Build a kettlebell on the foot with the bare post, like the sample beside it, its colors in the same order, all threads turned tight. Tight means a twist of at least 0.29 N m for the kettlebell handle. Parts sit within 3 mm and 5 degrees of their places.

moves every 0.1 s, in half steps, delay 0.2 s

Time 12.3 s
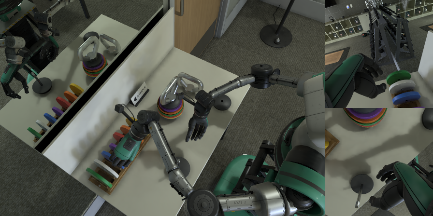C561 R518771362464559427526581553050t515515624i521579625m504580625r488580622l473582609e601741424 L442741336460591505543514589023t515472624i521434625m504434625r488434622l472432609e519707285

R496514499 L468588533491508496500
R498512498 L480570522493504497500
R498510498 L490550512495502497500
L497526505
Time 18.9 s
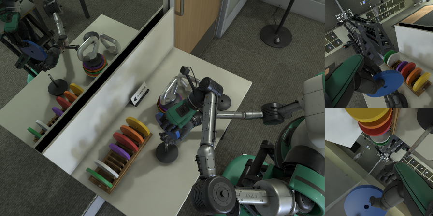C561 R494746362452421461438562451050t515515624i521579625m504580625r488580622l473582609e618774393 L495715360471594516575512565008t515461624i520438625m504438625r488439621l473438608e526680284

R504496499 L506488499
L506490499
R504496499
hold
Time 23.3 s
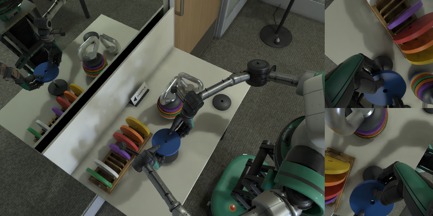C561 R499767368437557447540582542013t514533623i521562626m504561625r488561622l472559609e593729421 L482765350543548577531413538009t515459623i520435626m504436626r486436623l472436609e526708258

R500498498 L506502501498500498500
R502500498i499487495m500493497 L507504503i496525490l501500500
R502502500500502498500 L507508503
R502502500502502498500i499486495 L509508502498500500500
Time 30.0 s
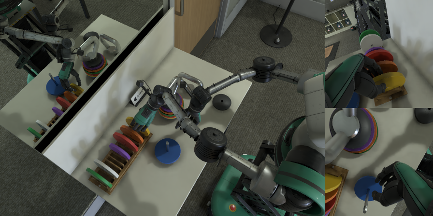C561 R508773379437558449541581542021t515529624i520565625m504566625r487566622l472568609e602735429 L457774388466593515552505585023t515472624i521434625m505435625r487433622l473432609e533713333

hold
hold
Lm499499501
Rt500497500i501503500m500502500r500503500l500503500 Lt500499500i500501500m499501500r500502500l500502500
Rt500491500i501508500m500508500r500509500l500508500 Lt500496500i500504500m500504500r500505500l500505500
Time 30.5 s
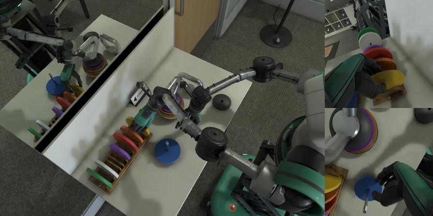C561 R508773379437558449541581542021t515529624i520565625m504566625r487566622l472568609e602735429 L456775388466593515552505585023t515472624i521434625m504434625r487433622l473432609e533714333

Rt501486500i500513500m500513500r500513500l501511500 Lm500505500r500505500
Lt500496500i500504500m500504500r500505500l500505500
Rt500494500i500506500l500506500 Lt500496500i500504500m500505500r500505500l500505500
Rr500502500 Lt500496500i500504500m500505500r500505500l500505500
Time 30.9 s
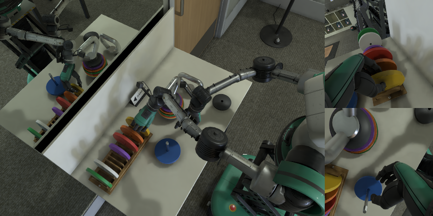C561 R508773379437558449541581542046t515517624i521577625m504577625r487578622l473579609e602735429 L456775388466593515552505585014t515468624i521438625m504440625r487439622l473437609e533714333

Lt500501500i500504500m500499500r500501500l500505500
Li500505500
Lt501493498i500502499m500503499r500502499l500501500
Lt502478493i499507497m500507498r500503499l500501500
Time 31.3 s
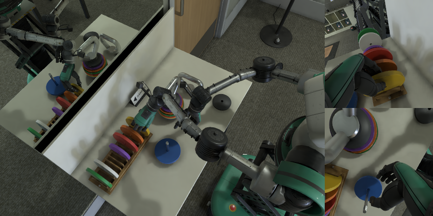C561 R508773379437558449541581542049t515514624i521579625m504579625r487580622l473582609e602735429 L456775387466593515552505585013t515469625i521443626m504441625r487441622l472442609e533714333

Lt504466485i499514493m501510496r501504498l501502499
Lt504464483i499518492m501510495r501505498l501503499
R502498500498500502500 Lm501511495
R500484500493496507500
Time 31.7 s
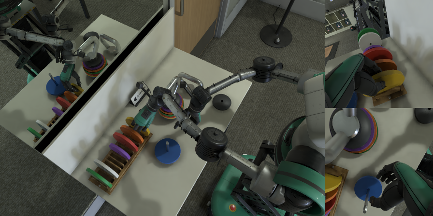C561 R508773379437558449541581542049t515514624i521579625m504579625r487580622l473582609e602735429 L456775387466593515552505585008t515465624i521443625m504442625r488442621l472442609e533714333

R498470500487492515500
R496464501476486525500
R493468497472480532500 L502494502
R489472496469478539500 L502480502
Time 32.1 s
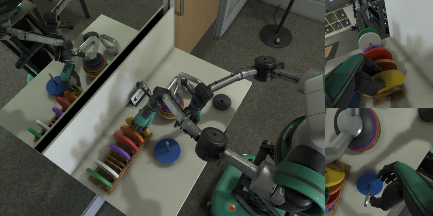C561 R507768378434547441530588536049t515514624i521579625m504579625r487580622l473582609e606737432 L456775387466593516553505585008t516465624i522443625m504442625r488442621l472442609e533714333

R486476490468480543500 L500464502
R485478487466486545500 L500440498
R486478482464492548500 L502420498
R488480480462496546500 L507394495502500502500
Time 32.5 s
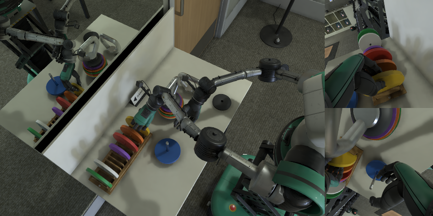C561 R504762376435512425500599516049t515514624i521579625m504579625r487580622l473582609e615746434 L456772388467593515553505585008t515466624i522443625m504442625r488442622l472442609e532711332

R488482478462500544500e529558472 L511386492502504502500
R487480476459504542500e523558461 L510376480502506502500
R487480474457508539500 L516382466502510502500
R485478472454510535500 L518380448504512501500e478416408
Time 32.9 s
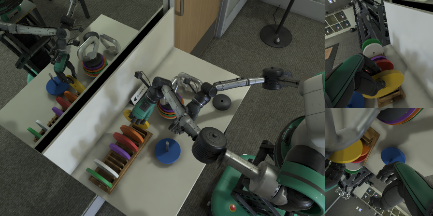C561 R501756372438472427469594489049t515514624i521579625m504579625r487580622l473582609e621757429 L457752386466593517555504584008t516466624i522443625m504443625r488443621l473444609e529699325

R486476470453510533500 L525388430504514501500e482422396
R488476470455508531500 L531398417500514502500e490434386
R488472472456508527500 L538408411498516502500e498446382
R490474478463506521500 L547416414496516503500e507456387
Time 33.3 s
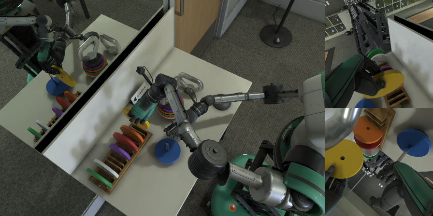C561 R497750367445436446447577464049t515514624i521579625m504579625r487580622l473582609e622770411 L461731374467592522562504578008t516466624i522442625m504443625r488444621l473444609e525684304

R493476483475504517500e488510435 L556424418496516503500e514464393
R498484490486502511500e492502469 L565432435494514503500e518472413
L571442454494512503500e518478433
L577454477494510503500e515482462
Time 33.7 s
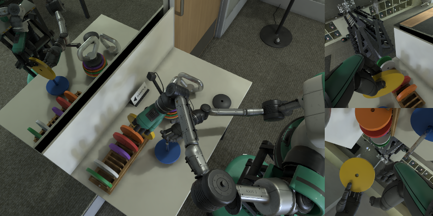C561 R495745364452421461437561452049t515514624i521579625m504579625r487580622l473582609e620774397 L471718358467592523570507571008t516466624i522442625m504443625r488444621l473444609e528677283

L581460499496508503500e515480483
L578470516e511480506
L573478529498504500500e508480523
R502496500 L559484531e506482529
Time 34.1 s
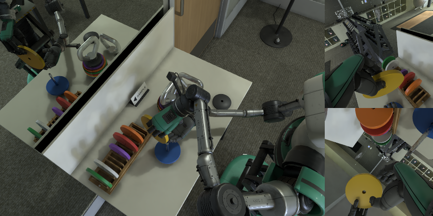C561 R495745364453421462437561451049t515514624i521579625m504579625r487580622l473582609e620774396 L484712355467592522573511567008t516466624i522442625m504443625r488444621l473444609e530674277

L546488528e503486528
L527490515500502500500e503492516
Le503494506
L504492497500500500500
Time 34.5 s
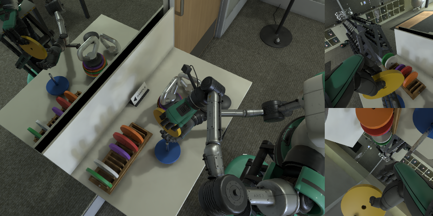C561 R495745364453421462437561451049t515514624i521579625m504579625r487580622l473582609e620774397 L495711361467592522574511566008t516466624i522442625m504443625r488444621l473444609e531671282

hold
L504490499
hold
L506488501m500511494r500502499l501500500
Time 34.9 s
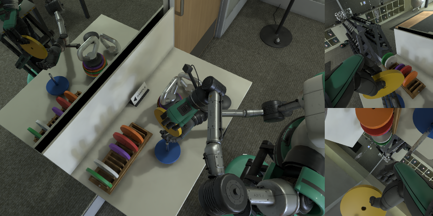C561 R495745364453421462437561451049t515514624i521579625m504579625r487580622l473582609e620774396 L495711361467592522574511566008t516466624i522442625m504443625r488444621l473444609e531671282

R506496499 L508488500
hold
hold
hold
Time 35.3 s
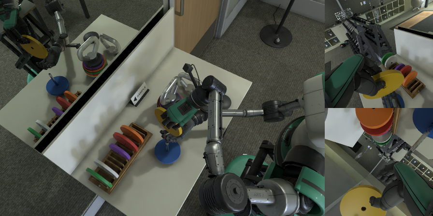C561 R496745364453421462437561451049t515514624i521579625m504579625r487580622l473582609e620774397 L496711361467592522574511566008t516466624i522442625m503443625r488444621l474444609e531671283

R500494502505498503500t500506500i500495500m500495500r500495500l500494500 L504496499
R496490503510496508500t500511500i500489500m500490500r500489500l500489500e484490511 L504502499
R493484505513494514500t500512500i500488500m500489500r500488500l500488500e475482519 L504508499
R491484506513494516500t500510500i500488500m500488500r500487500l500488500 L504510497
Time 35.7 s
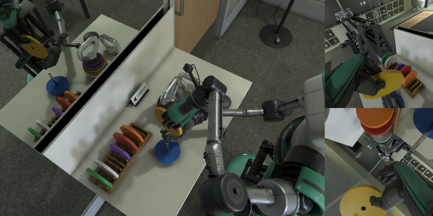C561 R495744364455421459436561452039t515520624i521574625m504574625r487574622l472575609e618773398 L496712362467592522575511566008t516466624i522442625m503443625r488444621l474444609e531671283

R493484505513494514500t500509500i500492500m500489500r500494500l500495500 L506508497
R496486503510496512500t500500499i500498500m500500499r500496500l500496500 L506504497
Rt501509497i499495498m500501499
Rt503521492i499488495m500498498 Lt502466483i498519491r500502500l499501500
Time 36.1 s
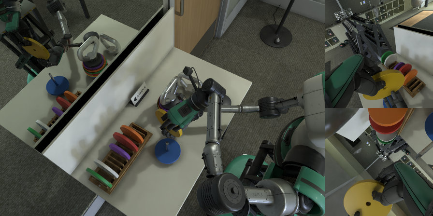C561 R494742365464421451433559455017t515530624i521564626m504562625r487564622l472565609e614770399 L496715362467592522574511566008t516466624i522442625m503443625r488444621l474444609e530672283

R502498502t504529487i499484493m500493497
R502500502502500500500t503526489i500484494r500498499
R504500501505500493500t503527488i500481493m500492497r500494499l500497500 L501490496504500497500
R507498505510500486500i499480493r501493497l501498500 L499490494507500493500r501503499l501502499
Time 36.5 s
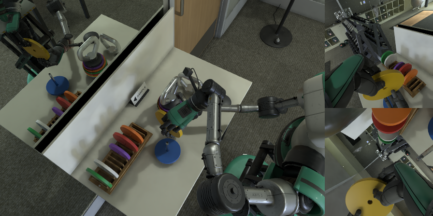C561 R493741365466421450432558455012t515535622i521563624m504563624r487563622l472564609e613769399 L496716361467592522574511566008t515465624i519442625m503443625r487444622l472444609e530672283

R511496506513502481500m501492498l501498500 L496490491510498488500
R512496508516502479500t503528488r501494498l501498500 L494492489511498484500
R514498508519502474500r500497499e514474573 L491496485515498481500
R514498510523502471500e510460584 L487500486517498481500t502468484i501521490m501512493l501500500
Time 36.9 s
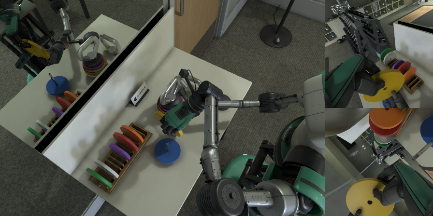C561 R495741366457429444439569460012t516534622i520562625m504561624r488560621l472562609e616768409 L494717360475593527574501567008t515465624i518441625m503443625r488444621l473445608e529675279

R516500509525502469500e506442593 L486508482518498478500
R516502509524504467500e501428591 L486512482518498476500
R516502511526504465500e495422580 L484518483519498474500
R516504511527504462500t502527487r501497499l500498499 L484526483519498474500t502469485i504523490
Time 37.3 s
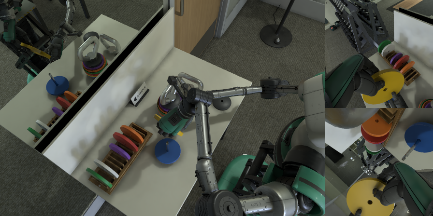C561 R496743367445447436452583472011t516535623i519562625m505561624r487559621l473561609e618761421 L491719358487592537573483567008t515464624i516440625m502443625r488444621l474445609e528678274

R514510511529506460500 L484536481521498472500l499500500
R512512510529506460500 L484540481521498472500e499534465
R513516506529506460500 L484548483521500472500e500532469
R513518506529506460500 L484554483521500472500e501534471
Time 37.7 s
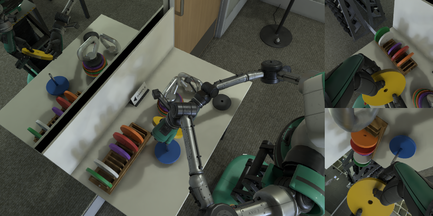C561 R499746369432476431475596491011t516535622i519562625m505561624r488560621l472561609e616747435 L488727356504586551567460563008t516464624i521440626m502443625r488444622l473444609e527685267

R511520506529506462500 L487560484519498472500e499538476
R509522506530506464500 L489564484519498472500e500540478
R507524505530506464500t502526488i501479492 L489566486517500474500t499469486i498523490r500503499l501502499e499536484
R506526501528506464500 L491568487517500474500e498532490
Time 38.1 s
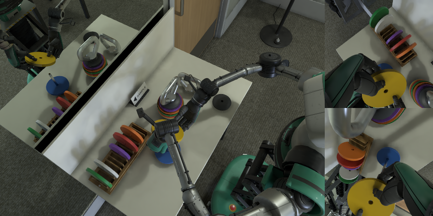C561 R500753371427512432504599514011t515536622i519563625m505561624r488560621l472562609e609734436 L485741354523573564554436554008t516464624i522440626m502443625r488444622l472443609e527695260

R506528501526506466500 L494568489516500477500e497528494
R506528499525506471500t500525489i498480492r500497499e460494463 L496568489514500477500
R504524499523504473500e463508456 L496562491510500480500
R504524499520504476500e467510457 L498560490509500482500m503513493l502503499
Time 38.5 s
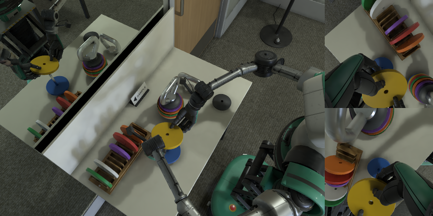C561 R501761371430540440525592531011t516535622i523563626m505561624r488560621l472562609e601729431 L484755353535559573542420544009t516464624i522439626m502442625r488443622l473442609e527701258

R502520500518504478500t500524490i498480492l501498500e470500463 L501550494508502486500
R502516500515504483500e476496470 L501540494504502489500
R504506499 L501524494
L503508495t497470486i497524489l501503499
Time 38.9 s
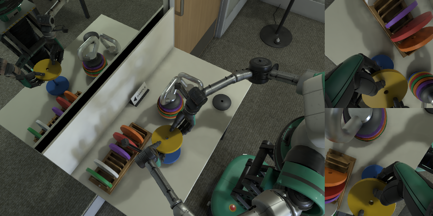C561 R501767371436556447538583541012t515535623i521563626m505561624r488560621l472563609e596731424 L483765353542548577532413537009t517464624i523439626m505442626r488443622l474441609e526706259

hold
R506492501502500498500
L503498495496500503500
R504496499504500499500 L503502493498500502500
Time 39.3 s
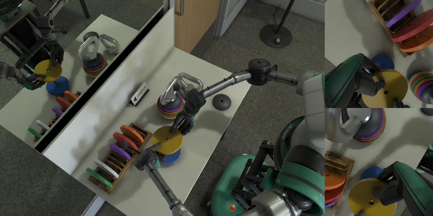C561 R501768371436557448539582541012t515535623i520563626m505561624r488559621l472562609e595731423 L483766353542548577531412537009t516464624i520439626m505442626r487443622l473441609e526707260

R504498497m500493496r500498500l502497499e498506492 L503504493499500504500i500525489l503502499
R504500497506500501500e498514488 L502506491501500504500
R506500497509500502500e500516488 L504506491501500504500
R506504497509500502500 L504510491501502506500l501501499
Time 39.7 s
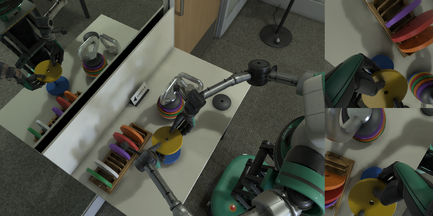C561 R500768371436557449539582542012t515535623i520563626m504561624r487560621l472562609e595731423 L483767352541547578532412535009t516464624i520439626m505442626r487443622l474441609e526707259

R504502497507500503500t501526489i500479492r500497499l501498499e498514490 L502508491501502506500
R504506497 L503510493
R506506499504500499500 L503510493498500502500t497471487r500504498l501501500
R506504499 L503510495
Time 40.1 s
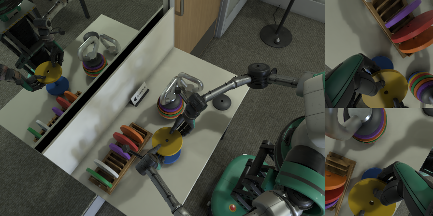C561 R500770370434557451536581546012t515535623i522563626m504561624r487559622l472563609e596736421 L483770352541545580534412532009t516464624i521439626m505442626r487443622l474440609e527708257

R506506501 L505510495
R504506501 L505508495
R504506501t501524489l501498500 L503508495
R504504499 L501506496
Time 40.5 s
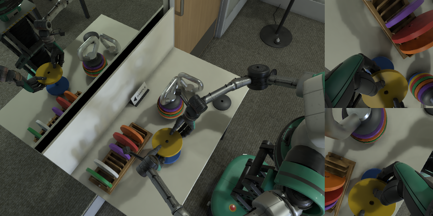C561 R501772370434557452536581547012t515535623i522563626m504561624r487559622l472563609e596737420 L483772352540544580535412531009t516464624i521439626m505442626r487443622l474439609e527709257

R504502499 L503504495
L503502495
R506496501t501526488l501497499
L503498495
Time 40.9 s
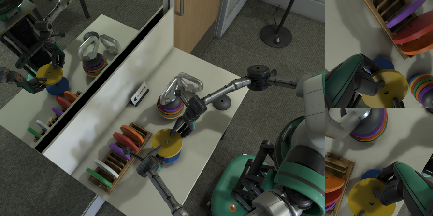C561 R500774370434557452536581547012t515535622i522563626m504561624r487559622l473564609e596738420 L483773351540544580535412531009t516464624i521439626m505442626r487443622l474439609e527710257

Lm499515491r501505498
Rt501520492i499484494m500494497l501498500 L504502497t497478491i499519492m499511494r501504499
R504498501t500507498i499494498m500498499r500499500l500499500 L503506495t499492498i500507498m501504498r500501500l500501500
R504502501t500499500i500501500m500501500r500501500l500501500 L503508495t500501500i501500500m502499500r500499500l500499500
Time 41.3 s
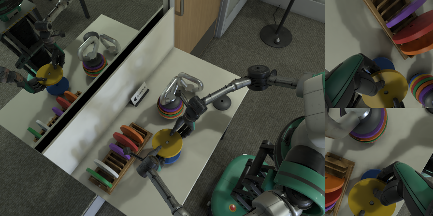C561 R501774370434557452536581547012t515535622i522563626m504561624r487559622l473564609e596738420 L483774352540544580535412531009t515464624i521439626m503442626r487443622l474439609e527710257

R504506499t500499500i500501500m500501500r500501500 L503512495t500501500i500499500m501499500r500499499l500498500
R504508499t500498500i500501500m500501500r500502500l500502500 L503514495t500502500m501499500r500498499l500498500
R504508497m500500499 L498514492t500502500i500500499m501499499r500498499l500498500
R506508497i500498499r500500499 L494510489t500506500i500498499m501496499r500495499l500496500
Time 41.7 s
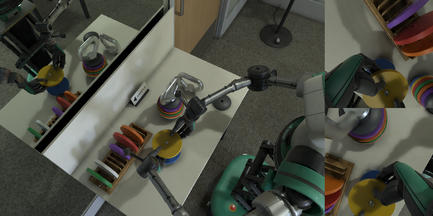C561 R501776370434558453537580547016t515534623i522567626m504564625r487562622l472565609e596738420 L483776351540545580535412532015t516466624i521434627m505438627r487440623l474437609e527710257

R506508497 L487508484m499496498r501494499l500496500
R504508499i500496499m501497499r501497498 L482508479i500501498m499498498r501496499l500495499
R502506500m501496498 L477508476i500505498r501499499l499499500
R504508499i500496499r501495498 L477504476498500502500m499504498r501501499
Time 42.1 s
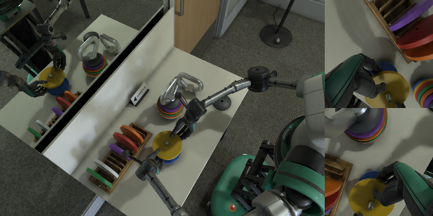C561 R501779370434558452537580547020t515533623i522568626m504567625r487566623l472566609e597740420 L480779348540546579535412533027t515472624i521430626m505429626r487431622l473431609e527712258

R504528497i500496499m500496498 L477490476494496509500i500502500m499504499r500502500
R504548499r500496499 L472472479487492517500i500500501
R504556499m500497499r500496499 L469454488477488529500m500501501
R504548501 L467448498470486536500e500460502
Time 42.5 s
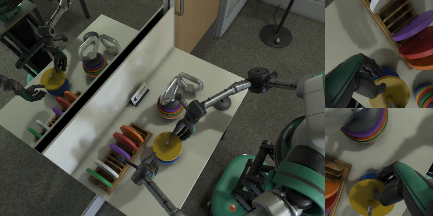C561 R501785370434558452537580547017t515532623i522565625m505564624r487563621l472566609e598742419 L474777343535551578540416537023t515472624i521434625m504434624r487433621l472432610e527711257

R507530505 L468444512468482543500
R510512512m499497499 L468446523466482545500
R516504517i500499500 L468454535464482546500
R520502521 L466460543462482546500
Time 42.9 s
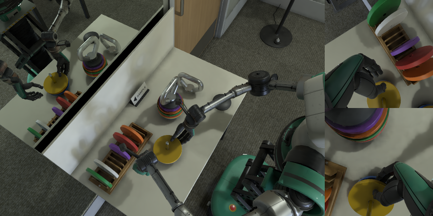C561 R502793371434558452537580547016t515532623i522565625m504563624r487562621l472566609e600745418 L466768344509573567554440558023t515472624i521434626m504434626r487433621l472432610e526703259

R523498524m500498499e518498529 L462470554462482546500e474464599
R524488528i500501500r500498500 L458480559464480544500
R524474530t500498501m501500501r500505501l500501500 L459496561465482541500
R523454526t500497501i499501500m500503502r500506501 L460514559468484537500
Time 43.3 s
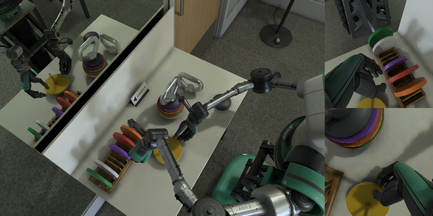C561 R506792376434558452537580547015t515532623i522564625m504562623r487560621l472566609e604745424 L457761354476586545559476577023t515472624i521434626m504434626r487433621l472432610e522696278

R518428517t500497501 L468528547475488529500e494534605
R510414510m500502501 L477534531481490520500e500540573
R505420503498500500500 L488526512490494510500
R504440501
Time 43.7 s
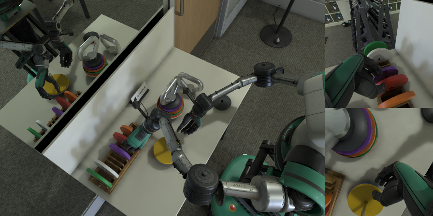C561 R510779380434558452537580547020t515529624i521565625m504564625r487566622l472567609e606741429 L449765363455585526554503584023t515472624i521434626m504434626r487433621l472432610e520701298

R504466499
R502486500
hold
hold
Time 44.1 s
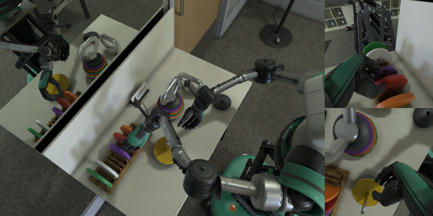C561 R511771380434558452537581546021t515529624i521565625m504565625r487566622l472567609e605739430 L448766363453585524553505585023t515472624i521434626m504434626r487433621l472432610e520702300

hold
hold
R500500498
R498500498 L498500498
hold
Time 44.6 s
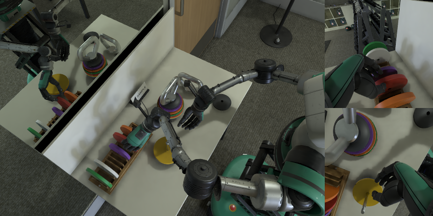C561 R510771380434558452537581546021t515529624i521565625m504565625r487566622l472567609e605739430 L448767363453585524553505585023t515472624i521434626m504434626r487433621l472432610e520702300

R498500500
hold
hold
L500510502t500497501i500504500m500504500r500504500l500504500
L497524505502500500500
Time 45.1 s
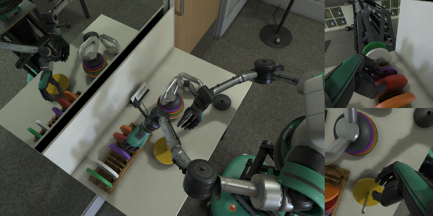C561 R510772380434558452537581546021t515529624i521565625m504565625r487566622l472567609e605739430 L448767363453585525553505585023t515472624i521434626m504434626r487433621l472432610e520702300

L493538507t500498499m500502499
L489544508502498500500t501488496i500507498m500504498
L489552508t499499500i500501500m499500500
L487554509i500499500m500499500
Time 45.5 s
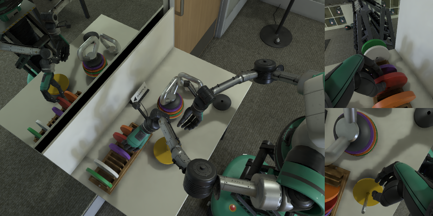C561 R510772380434558452537581546021t515529624i521565625m504565625r487566622l472567609e605739430 L447772364453585525553504585016t516469624i521438625m504438625r487437621l472435610e520707303

L487552507t499500500i500501500m500499500r500505500l500504500e507530527
L489544506t501492498i500505499m501502500r501500500l500500499e507524527
L491536504t500501500i500499500m500499501r500499500l500499500
L491542504t500503501r500498500
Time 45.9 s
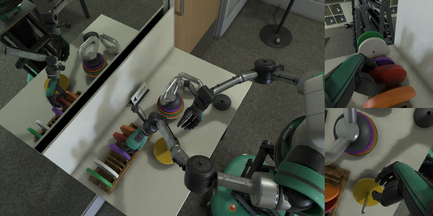C561 R510771380434558452537581546021t515529624i521565625m504565625r487566622l472567609e605739430 L444782366453585525552504585013t515467624i521439625m504439624r487439622l472438610e522712308

Lt499504501i500498500m500498500
Lt499504501m500497500
L498506498t500504501m500496501
Li500501500m500495500
